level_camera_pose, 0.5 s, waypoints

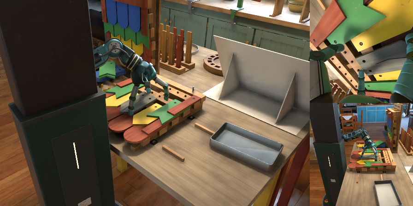R -4 559 937, 30 95 10, -92 26 30, 134, tips 0 -56 151, 94 54 138, -53 30 154. Base. Camera 633, 1 53 85, 100 -1 0
R499640484530595510408526530134t500500500i500500500m500500500 B500500500

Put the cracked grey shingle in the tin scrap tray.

R502636486527596508408523532132t500499500i498499502
